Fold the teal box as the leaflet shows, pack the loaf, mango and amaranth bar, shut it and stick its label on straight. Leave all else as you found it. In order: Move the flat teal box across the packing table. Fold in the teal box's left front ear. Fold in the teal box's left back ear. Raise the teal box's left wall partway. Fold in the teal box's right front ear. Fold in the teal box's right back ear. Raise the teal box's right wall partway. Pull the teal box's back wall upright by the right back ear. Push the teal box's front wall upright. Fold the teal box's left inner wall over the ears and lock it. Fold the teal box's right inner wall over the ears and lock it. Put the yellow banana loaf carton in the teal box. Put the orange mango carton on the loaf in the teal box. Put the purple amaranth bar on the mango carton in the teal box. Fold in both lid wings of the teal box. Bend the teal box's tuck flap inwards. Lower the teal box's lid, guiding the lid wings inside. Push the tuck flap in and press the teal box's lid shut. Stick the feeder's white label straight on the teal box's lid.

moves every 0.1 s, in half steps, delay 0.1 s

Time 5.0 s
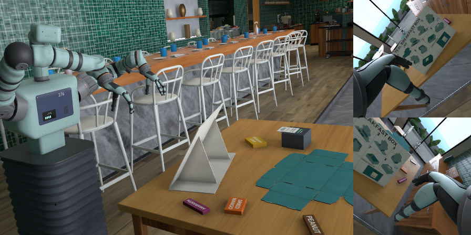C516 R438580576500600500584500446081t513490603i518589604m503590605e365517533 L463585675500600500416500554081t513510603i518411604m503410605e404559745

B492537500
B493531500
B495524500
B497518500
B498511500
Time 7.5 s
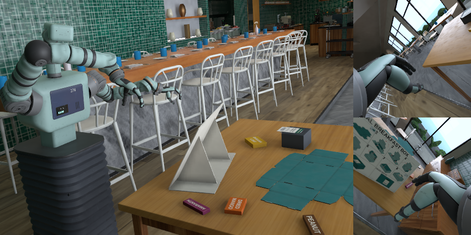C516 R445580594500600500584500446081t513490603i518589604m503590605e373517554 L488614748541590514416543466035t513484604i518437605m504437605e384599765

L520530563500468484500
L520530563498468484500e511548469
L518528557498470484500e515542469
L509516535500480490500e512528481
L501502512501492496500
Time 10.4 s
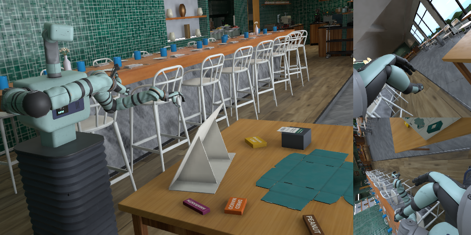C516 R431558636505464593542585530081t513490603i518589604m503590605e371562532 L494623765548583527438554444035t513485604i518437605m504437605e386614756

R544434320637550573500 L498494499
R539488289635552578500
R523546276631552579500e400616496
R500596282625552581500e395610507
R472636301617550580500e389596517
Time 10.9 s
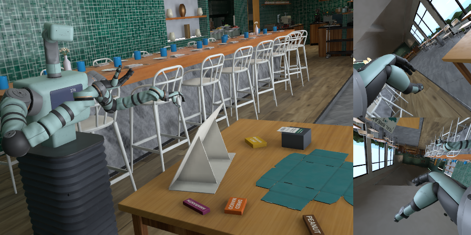C516 R444546585575435492531524592081t513490603i518589604m503590605e349592525 L494622765548583527438554444035t513485604i518437605m504437605e386614756

R440660331610548578500e386578522
R409668364609546574500e385564528
R383660393607546568500e389550534
R369640419605550559500e396538538
R362614441603554549500e405528540
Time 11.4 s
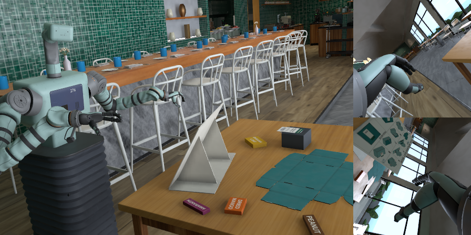C516 R426591540569538439571473564081t513490603i518589604m503590605e317611530 L494622765548583527438554444035t513485604i518437605m504437605e386614756

R362588460594556541500e415518539
R374564473580554534500e426510535
R389544484566548527500e437502530
R405532490553542522500e447498526
R420522495541536517500e456496521
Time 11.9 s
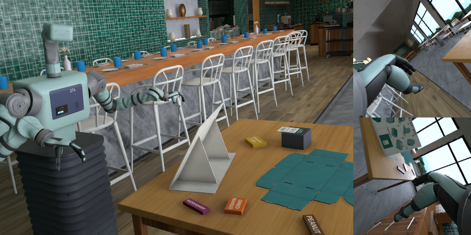C516 R390616531523594475597476499081t513490603i518589604m503590605e294616541 L494622765548583527438554444035t513485604i518437605m504437605e386614756

R438512499530530513500e465494517
R454506499521522511500e476494510
R473502500512512507500e487496505
R488500501505506503500
hold
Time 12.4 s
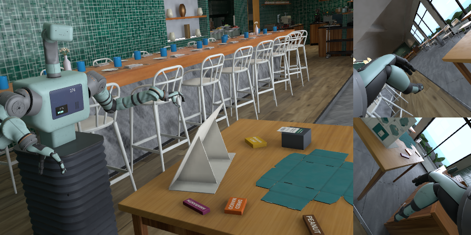C516 R375620531509600497595491471081t513490603i518589604m503590605e286615545 L493622765548583527438554444035t513485604i518437605m504437605e386614756

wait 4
R498496500
hold
hold
B500501500
B501506495
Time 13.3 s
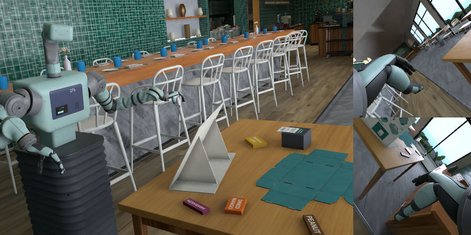C516 R374620531508600497595491470081t513490603i518589604m503590605e286615545 L493622765548583527438554444035t513485604i518437605m504437605e386614756

B503517484
B506531471
B510543460
B512551452
B513556447
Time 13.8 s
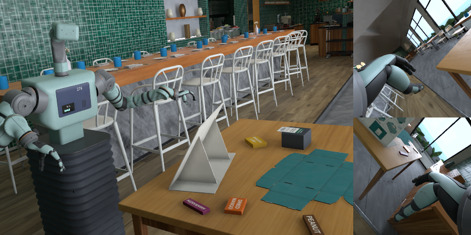C516 R373620539508600496592491461081t513490603i518589604m503590605e286615559 L514622760551583522433555450035t513485604i518437605m504437605e403614761

B514558445
B513556447
B511549453
B509540462
B507528473
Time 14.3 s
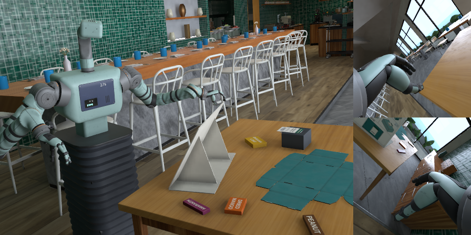C516 R375619556507600495582491444081t513490603i518589604m503590605e292615592 L556623746554583512424554464035t513485604i518437605m504437605e447614768

R493500496 B503515486
B500508491
B496514483
B493527468
B491540453
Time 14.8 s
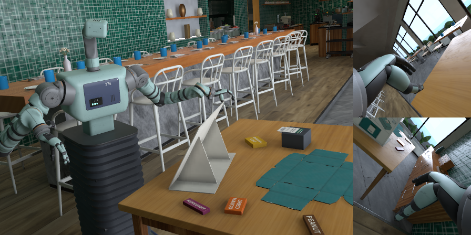C516 R371621561507600495578491438081t513490603i518589604m503590605e295615605 L566621737556583508422555470035t513485604i518437605m504437605e462614768

B490550442
B489556435
B488557433
B489555435
B490549442
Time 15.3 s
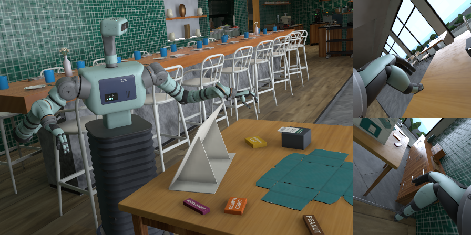C516 R366619590505600493562491422081t513490603i518589604m503590605e299615646 L596623716555583495417554488035t513485604i518437605m504437605e498614769

B492539453
B494527467
B497514484
B497507491
B493510483
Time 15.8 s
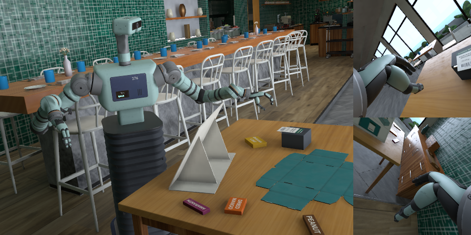C516 R365619605504600492551491414081t513490603i518589604m503590605e307615674 L610623700554583488416554499035t513485604i518437605m504437605e522614765

B488519467
B483528453
B479536442
B476541435
B476542431
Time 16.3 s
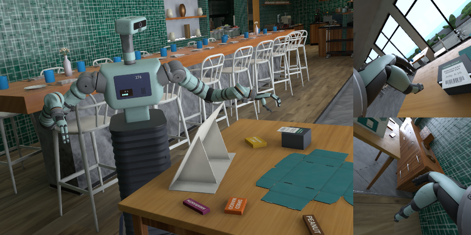C516 R358620627503600492536491407081t513490603i518589604m503590605e312615700 L615622681551583479417555513035t513485604i518437605m504437605e538614760

B477541433
B478537439
B481531449
B486524461
B492514476
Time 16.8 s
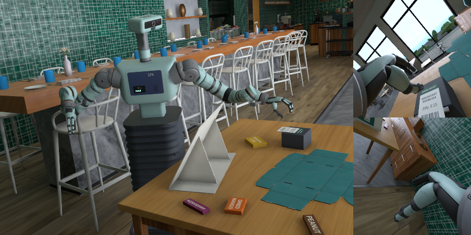C516 R358619659501600491515491401081t513490603i518589604m503590605e330615742 L621623654545583468422554531035t513485604i518437605m504437605e564614747

B496506489
B496505489
B493509476
B488515460
B483521447
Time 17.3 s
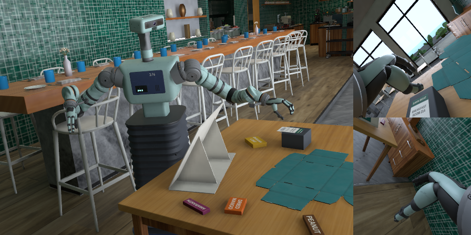C516 R355621669501600492506492401081t513490603i518589604m503590605e337615755 L617622642543583465425555538035t513485604i518437605m504437605e570614741

B481526438
B480528432
B479528430
B480527433
B482525440
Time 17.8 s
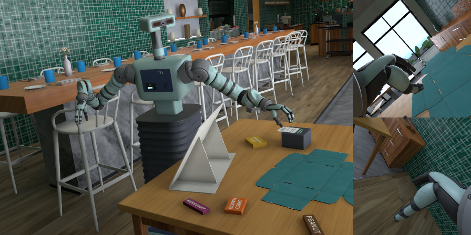C516 R359620703498600491482491402081t513490603i518589604m503590605e359615789 L606623614533583455436554555035t513485604i518437605m504437605e583614721

B485520451
B489514463
B493508478
hold
hold
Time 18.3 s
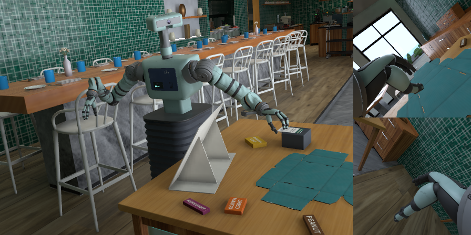C516 R364619722497600492468491406081t513490603i518589604m503590605e379615810 L596623598526583451445554563035t513485604i518437605m504437605e589614705

hold
hold
hold
hold
hold
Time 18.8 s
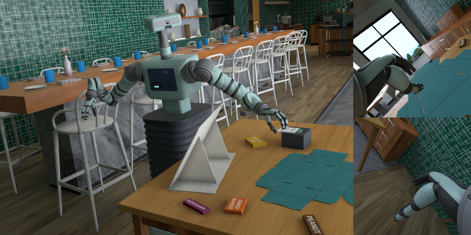C516 R363620721497600492468491406081t513490603i518589604m503590605e379615810 L596622598526583451445554563035t513485604i518437605m504437605e589614705

hold
L489526499
L479556497
L476566496
L477568497e473528500
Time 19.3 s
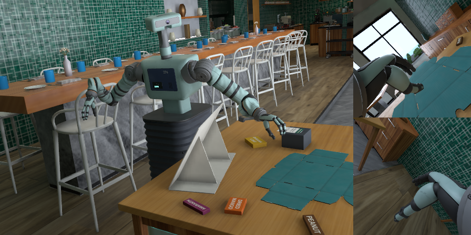C516 R363620721497600492468491406081t513490603i518589604m503590605e379615810 L593631597526583451445554563035t513485604i518437605m504437605e586617706

L477568497e475526500
L477566497500498500500e472528497
L477566497
L479562497
L487538499
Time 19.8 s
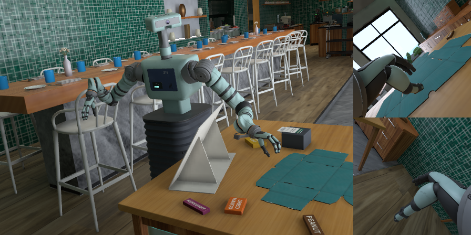C516 R363620721497600492468491406081t513490603i518589604m503590605e379615810 L586650596527583451444555563035t513485604i518437605m504437605e578625705

hold
hold
L500496502
hold
L500502500
L500506500
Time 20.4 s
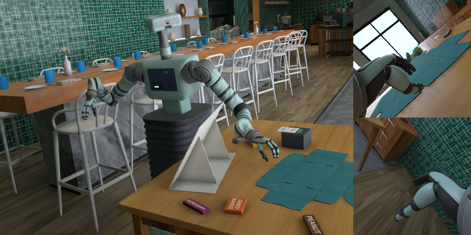C516 R363620721497600492468491406081t513490603i518589604m503590605e379615810 L585653596527583451444554563035t513485604i518437605m504437605e575628705

L500508502
L500508502
L500508502
L500508502
L500508500
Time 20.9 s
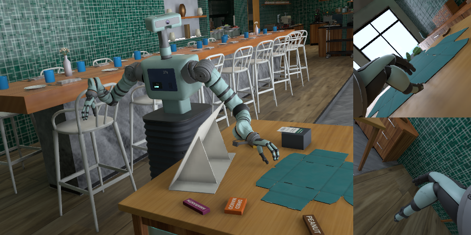C516 R363620721497600492468491406081t513490603i518589604m503590605e379615810 L585656596527583451444554563035t513485604i518437605m504437605e574628705

L500508500
L502508501
L500508502
L500508502
L500510500
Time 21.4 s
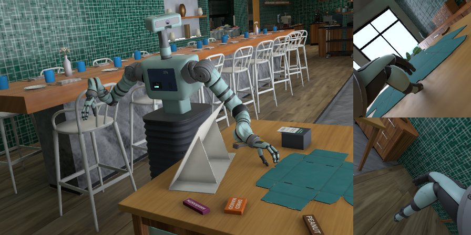C516 R363620721497600492468491406081t513490603i518589604m503590605e379615810 L585659596527583451444555563034t513484604i518437605m504437605e573629705

L500498500
hold
hold
L502498500
Lt499502501
hold
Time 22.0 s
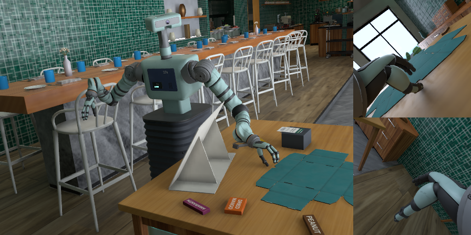C516 R363620721497600492468491406081t513490603i518589604m503590605e379615810 L585659596527583452444554563034t513484604i518437605m504437605e573629705

L502498500t499502501
L511498493
L519498487t499503500
L523498484
L523498486
L528500489500502500500
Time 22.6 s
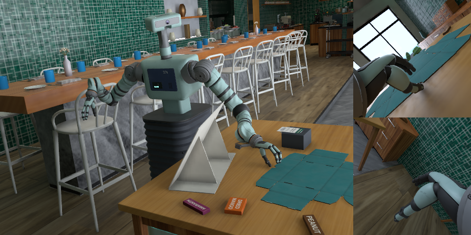C516 R363620721497600492468491406081t513490603i518589604m503590605e379615810 L588659593526583451444554563035t513485605i518437605m504437605e574628703

L531500490500504500500
L533498494500506500500t499501500
L536498497500506500500
L538500497500506500500
L538500497500506500500e526474496
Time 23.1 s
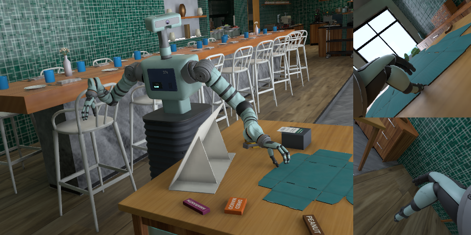C516 R363620721497600492468491406081t513490603i518589604m503590605e379615810 L596659591524583451447554565036t513485605i518437605m504437605e579624701

L538498497500506500500t498501500
L538498495500506500500
L536498495500504500500
L536498495
L535498493
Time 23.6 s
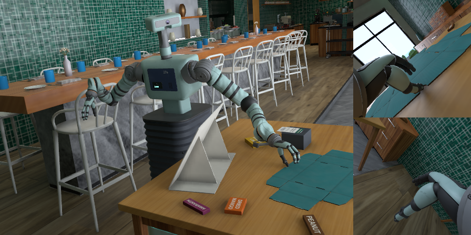C516 R363620721497600492468491406081t513490603i518589604m503590605e379615810 L606659590522584450450554568035t513485605i518437605m504437605e585618700

L535498491
L534498488500498500500
L531498482500496500500
L528500479500494498500t499500500
L527498477500492498500
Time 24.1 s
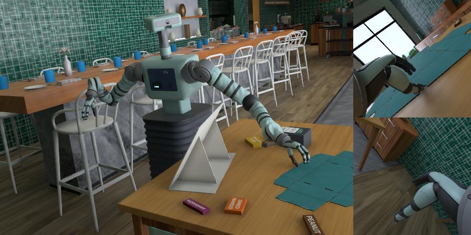C516 R363620721497600492468491406081t513490603i518589604m503590605e379615810 L615659587522584450449553567035t512485605i518437605m504437605e586615695

L527498475500492500500
L524498473500492500500
L523498476500492500500
L521498476500492498500
L519498479500490498500
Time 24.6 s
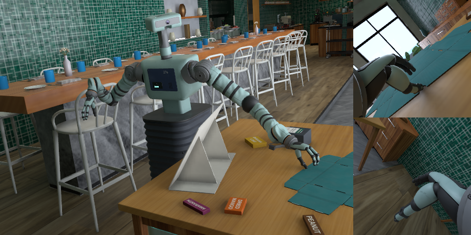C516 R363620721497600492468491406081t513490603i518589604m503590605e379615810 L622659580525584452444553564035t512485604i518437605m504437605e583615685

L519498479500492500500
L513498486498494500500
hold
L498498507t501500500e506498507
L493498512t501501500e510498514
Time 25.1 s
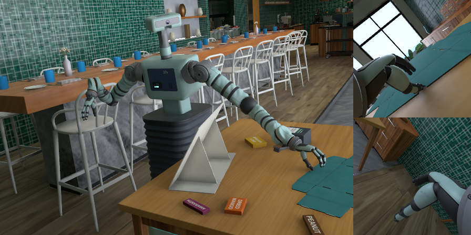C516 R363620721497600492468491406081t513490603i518589604m503590605e379615810 L626659576528584453441554560035t512484604i518437605m504437605e580614678

Le505502511
hold
hold
L499496502
hold
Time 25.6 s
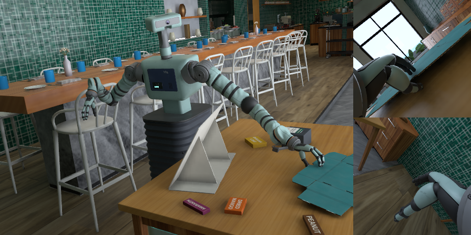C516 R364620721497600492468491406081t513490603i518589604m503590605e379615810 L625659577529583453441554560034t513484604i518437605m504437605e581614680

Lt500502500
hold
hold
L507496513491496490500t500500501i500501500m500501500
L514494525483492480500t500493499i500504499m500502499
L519492528478490479500t500491498i500506499m500503499
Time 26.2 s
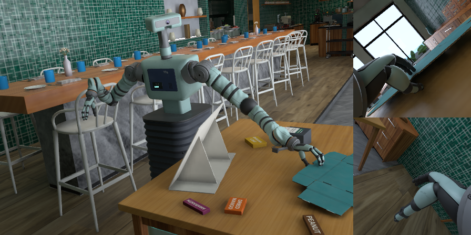C516 R364620721497600492468491406081t513490603i518589604m503590605e379615810 L626659578534580450442559556034t513484605i518437605m504437605e580616681

L517492520478490479500t500493499i500504500m500503500
L515492509478492479500t500496499i500503500
L512492497481496482500t500496500i500503500m500503500
L507494494489498488500t500495499i500505499m500504499
Lt500494499i500505499
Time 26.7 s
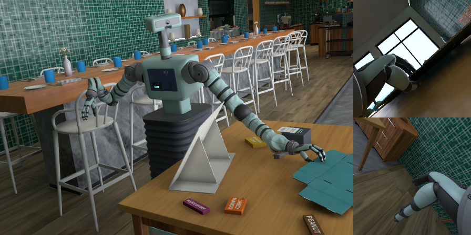C516 R363620721497600492468491406081t513490603i518589604m503590605e379615810 L631657581550563440451577541020t513475603i518444605m504441605e572624682

Lt500494499i500505499m500504500
Lt501494499i500504499m500503500
Lt500503502i500500501m500502501
Lt499503503i500500502m500503501
Lt499502502m500503501
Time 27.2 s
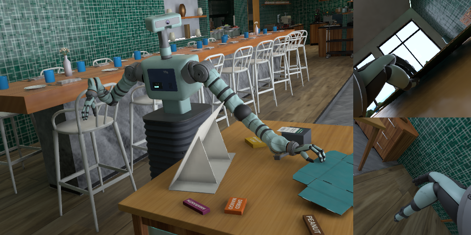C516 R364620721497600492468491406081t513490603i518589604m503590605e379615810 L631657580551562440452578540010t513470603i518448604m504446605e572624680

Lt500498501i500503501m500504501
Lt500495500i500505500m500505500
Lt500495500i500506500m500506500
Lt500499499m500502499
Lt501486495i499509496m500505497
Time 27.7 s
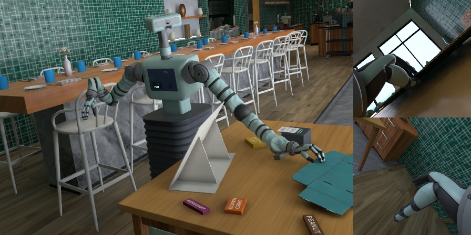C516 R363620721497600492468491406081t513490603i518589604m503590605e379615810 L631657580551561440452578540006t513470605i518451606m504450606e572624680

Lt503475488i499516492m500509495
Lt504469483i499521488m500511494
Lt504473485m501511494
Li498519490m501512494
hold
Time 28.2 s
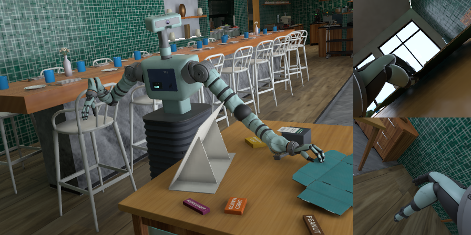C516 R363620721497600492468491406081t513490603i518589604m503590605e379615810 L631657580551561440453579539000t513465603i517454605m503452605e572624680

hold
L497476505496500493500
L495454505490500486500
L496446507489498482500
L494442508486498479500
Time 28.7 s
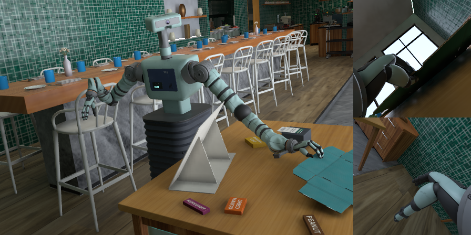C516 R364620721497600492468491406081t513490603i518589604m503590605e379615810 L631651581556554437459584536000t513464603i517454605m503453604e572624682

L490440511484496477500m501509496
L487438514482496476500
L483434516482496476500i499520489
L482428517482494478500t503477487i499521489m500509495
L484420518485494481500
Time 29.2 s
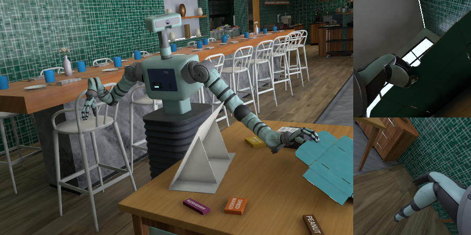C516 R364620721497600492468491406081t513490603i518589604m503590605e379615810 L628634584568531433477595521000t514462602i518453605m504454605e573626687

L486416518488494484500
L485412516488494486500t502479488i498522488
L483410516489496488500
L482408519489496488500
L481408521489494488500t503479489m500512493
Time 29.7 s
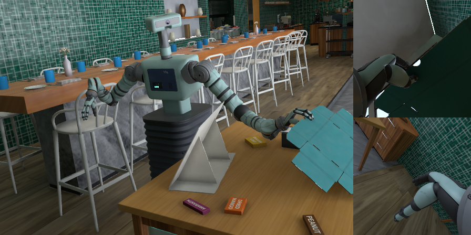C516 R364620721497600492468491406081t513490603i518589604m503590605e379615810 L624610588574516435488599510000t513462602i518453605m504452606e573627691

L477410524489492488500
L474410529489492488500
L467408533490492486500
L462408538490490484500
L461408543488490484500
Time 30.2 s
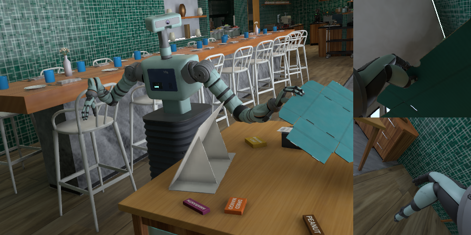C516 R364620721497600492468491406081t513490603i518589604m503590605e379615810 L616586596580502440499600502000t511462602i518454605m502452606e573628694

L461408541488490486500
L459406527491496490500
L455406509494500493500t505479489i498520489m502513492e510484473
L446420491495506495500
L442440481497512497500
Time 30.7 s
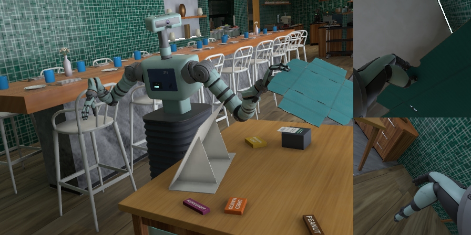C516 R363620721497600492468491406081t513490603i518589604m503590605e379615810 L604561602582491443507600495000t511462602i518454605m500452605e573627691

L459466485500510498500
hold
hold
hold
L501496504498500499500
